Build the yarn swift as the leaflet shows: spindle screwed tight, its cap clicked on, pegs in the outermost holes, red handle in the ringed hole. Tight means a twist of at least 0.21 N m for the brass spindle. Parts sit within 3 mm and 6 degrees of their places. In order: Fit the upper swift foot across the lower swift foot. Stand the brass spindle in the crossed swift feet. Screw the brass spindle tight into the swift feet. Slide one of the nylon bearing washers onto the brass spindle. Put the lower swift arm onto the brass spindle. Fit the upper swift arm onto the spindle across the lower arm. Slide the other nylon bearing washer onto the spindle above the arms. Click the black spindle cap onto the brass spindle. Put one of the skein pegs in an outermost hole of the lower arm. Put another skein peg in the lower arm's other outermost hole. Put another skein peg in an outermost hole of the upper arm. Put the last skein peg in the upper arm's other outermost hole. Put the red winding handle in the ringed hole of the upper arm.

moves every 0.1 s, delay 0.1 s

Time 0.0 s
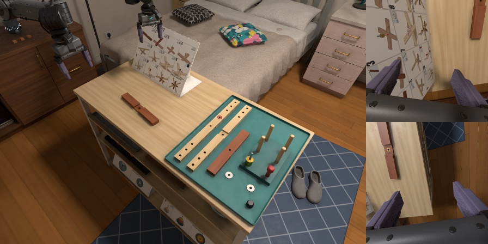C548 R392638445508600500434505425094e321591494 L457646528498600494412496452094e400593595

hold
B500502498
B501506493
B502511486
B503517480
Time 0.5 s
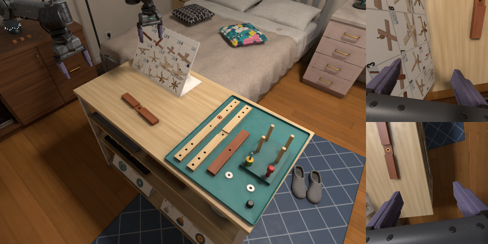C548 R392638446508600500433505426094e321591495 L458646527498600494412496453094e401593595

B504522473
B505527466
B506532460
B507538454
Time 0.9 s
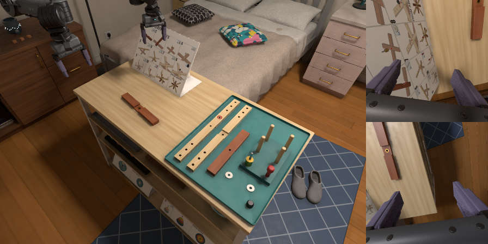C548 R390638448508600500427505432094e323591503 L463646523498600495408496462094e411593596

B508542448
B509546443
B510549439
B511553435
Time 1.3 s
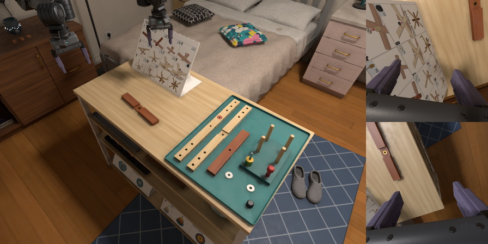C548 R387638454508600498417505445094e330591518 L471646516497600495403496477094e431593597

B512556430
B513559427
B514561424
B514564421
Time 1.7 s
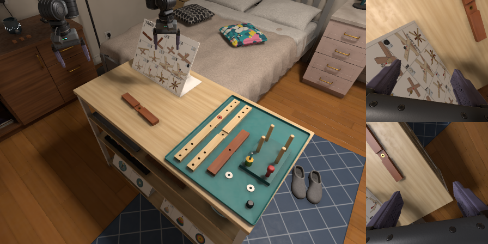C548 R384638462507600497407506464094e342591537 L480646504496600496400496499094e458593592

B515565419
B515566418
B515566417
B515566418
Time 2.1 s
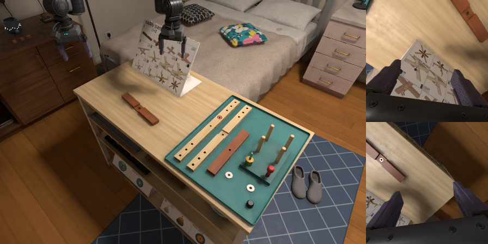C548 R384638472506600495401506489094e361592555 L487646489495600497403496524094e487593579

B515566418
B515565419
B514564421
B514562423
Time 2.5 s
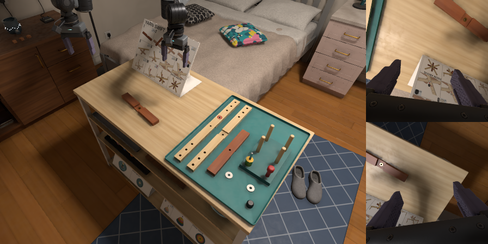C548 R385638482505600494401506514094e384592567 L490646472495600498412496548094e512593559

B513560424
B513558428
B512555432
B511551436
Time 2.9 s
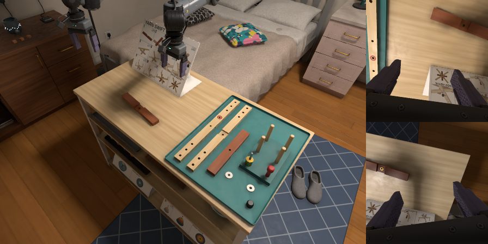C548 R389638490503600493407506536094e408591573 L488646456494600500425496566094e530593536

B510548441
B508544446
B507539451
B507535457
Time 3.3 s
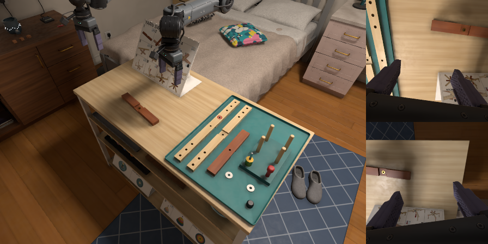C548 R393638495502600492415506552094e427591574 L485646445494600501438496579094e541593514

B506530463
B504525469
B503520475
B502514482
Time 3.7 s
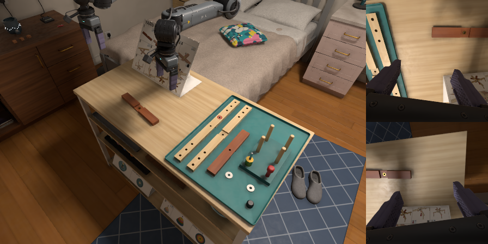C548 R396638498501600492421505561094e439591573 L481646438495600501447496585094e545593500

B501509489
hold
hold
hold
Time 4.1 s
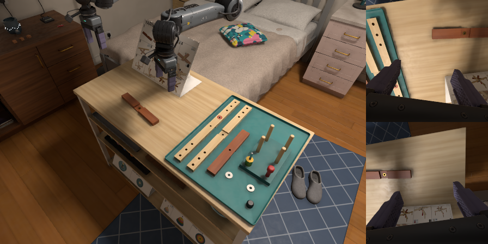C548 R397638499501600492423505563094e443591572 L481646437494600501450496586094e546593496

hold
hold
hold
R500500500500499500500
R499500499500497501500
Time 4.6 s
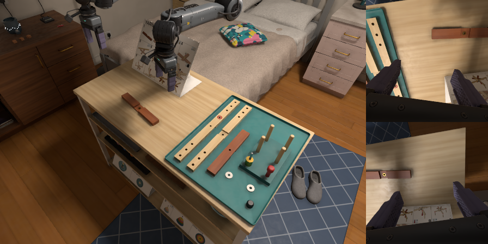C548 R396638499501600492423505563094e443591572 L480646437494600501450496586094e546593496

R497499498500495503500
R496498496500492504500
R495498495500489505500
R493498494500486506500
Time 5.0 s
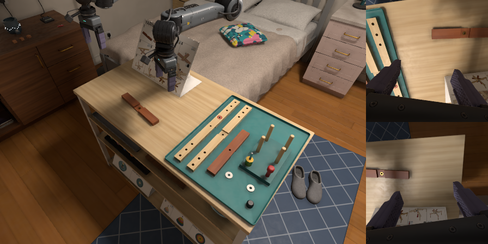C548 R395638498497600492417502555094e443591572 L481646437494600501450496586094e546593496

R492497493501484507500
R491496491501481509500e491498499
R491495489501478510500
R490494487502476511500
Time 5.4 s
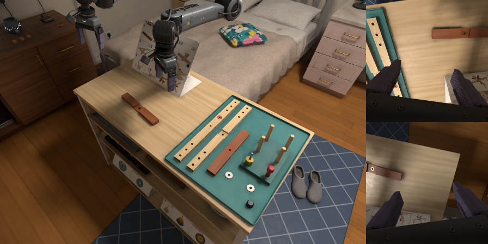C548 R392636494487599492405490531094e440591572 L480646437494600501450496586094e546593496

R490493486503474512500
R489492484504471513500
R490492482505469514500e491498498
R490491481505467516500e491497497
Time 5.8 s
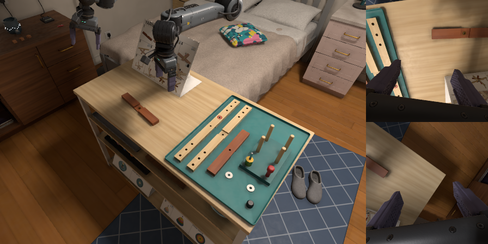C548 R387633488473595488405471488094e436590573 L481646437494600501450496586094e546593496

R492490479506465517500e491498500
R493489478508463518500e489497501
R494488476510462519500e488496501
R497488474511461521500e489496501
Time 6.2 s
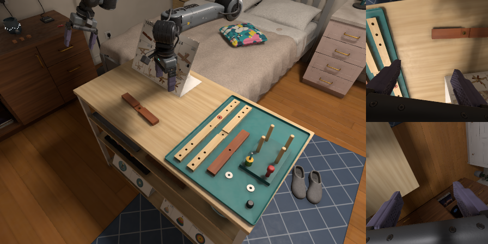C548 R383629478457588479436454439094e432589572 L481646437494600501450496586094e546593496

R500488473512460522500e489496501
R503489473513459523500e489496502
R505489473514458525500e488496503
R508489473515458527500e487495503
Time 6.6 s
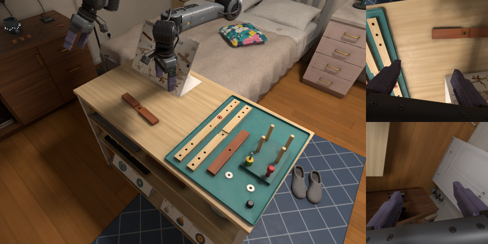C548 R384623466446576464502458409094e426587572 L481646437494600501450496586094e546593496

R511490473515458528500e487494503
R514491474516459529500e486494503
R516493476516459531500e485493503
R518493477516459533500e485492503
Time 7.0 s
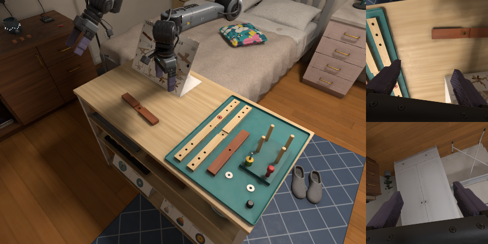C548 R389619454444562445569497427094e420584573 L480646437494600501450496586094e546593496

R519494479516459534500e484491504
R520496482515460535500e483491504
R521497485514461536500e482489504
R521499488513461537500e481488504
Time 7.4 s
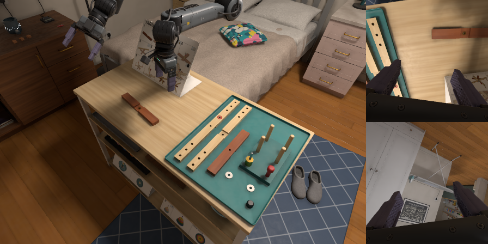C548 R398617446455550426584552484094e413580574 L480646437494600501450496586094e546593496

R520500491512462537500e481487504
R519503495512463537500e481486505
R519504499510463537500e481485505
R518506503508464536500e481485506
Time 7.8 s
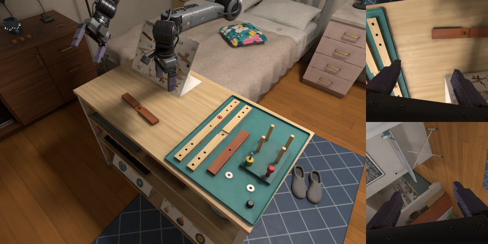C548 R407617442475545414536587535094e404574576 L481646437494600501450496586094e546593496

R516508508507465535500e482484505
R515510511506466534500e483484506
R513511514505467532500e484484506
R512512517504468530500e485484506
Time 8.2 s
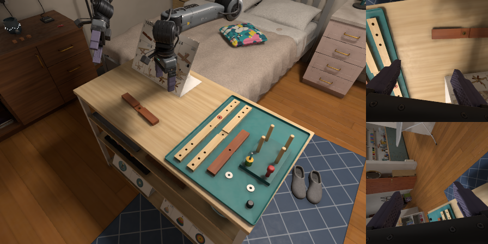C548 R414621446498546411465583544094e397568578 L480646437494600501450496586094e546593496

R510512520503468528500e486484506
R508513523502469526500e487484506
R507513525501471524500e488485506
R505512525500473522500e490486506
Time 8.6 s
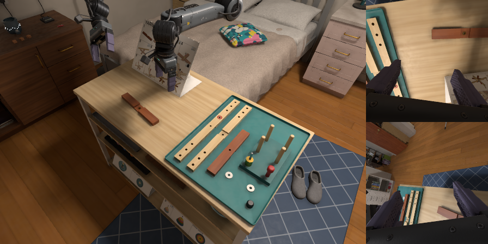C548 R418627455518553417419556519094e390561581 L480646437494600501450496586094e546593496

R504511526499474520500e491486506
R503510526499475517500e491486506
R502509526499476515500e492488505
R501508526498478514500
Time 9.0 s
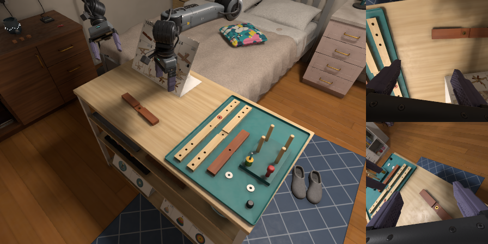C548 R420632467532560426406529483094e386555584 L480646437494600501450496586094e546593496

R500507525498480512500
R500506524498482510500
R499504521498483508500
R500504520499485507500
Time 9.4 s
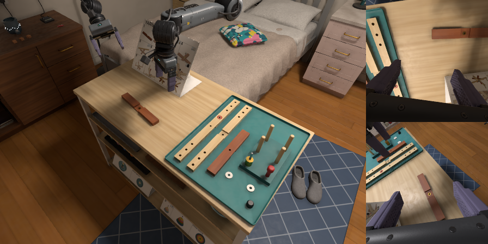C548 R420635478542564435412512454094e383550586 L481646437494600501450496586094e546593496

R499503518499488506500
R499503516498489505500
R499502513498491504500e499498504
R500501510499493503500e500499504
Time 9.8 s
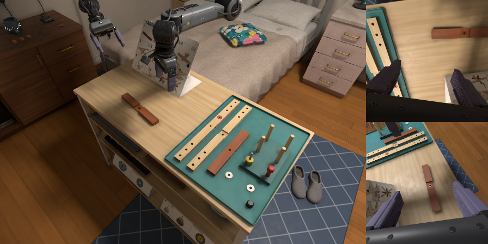C548 R420636486548566442421502438094e381546588 L480646437494600502450496586094e546593496

R500501508500494502500
R499501505500496501500
hold
hold
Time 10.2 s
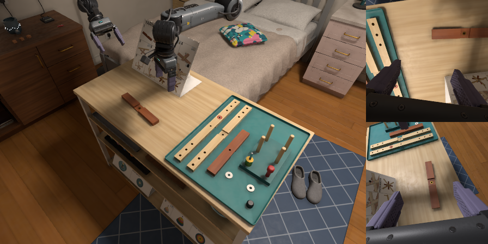C548 R419636489550567445426500433094e381545589 L480646437494600501450496586094e546593496

hold
R500512500500500500468 L508500497498511501500
R500525500 L516501494497524501500
R502529501 L523502492496535501500
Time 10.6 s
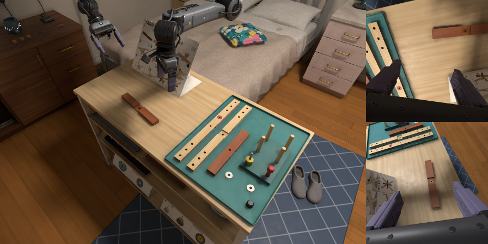C548 R419640489550567445426500433094e382546588 L483646436494600500460497592094e547593497

R501525500499500500500 L524501490494542502500
R500515501 L524502490493544502500
L523502491492544501500
L521501491492545500500
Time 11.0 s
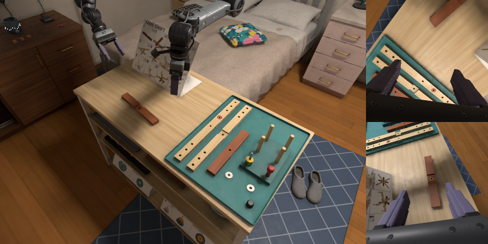C548 R420649489550566445426500433062e384552585 L493647431490599496522506597094e550593505

R500500500 L521501491492545499500
L521501492491545499500
L520501492491544499500
L519501492491544498500
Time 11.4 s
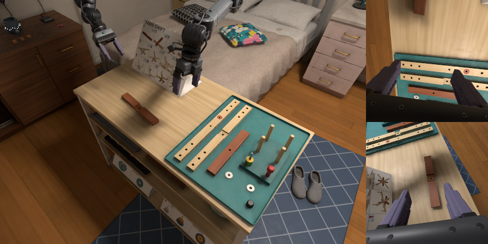C548 R420649489550567445426500433062e384552585 L503648428487599491579516559094e551592513

L518500492490544497464
L519501492489544496500
L519501493489544496500
L518500492489544495500e499501497
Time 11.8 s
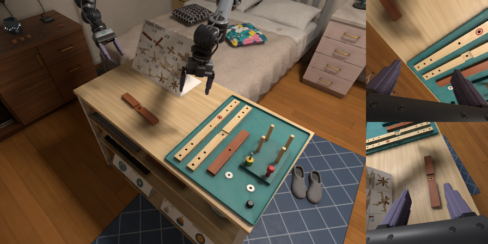C548 R420649489550567445426500433062e384552585 L511648424483598485599516493093e549591517

L517499492489543495500e503502492
L518499492489543494500
L518500493488543494500
L518500492488543493500
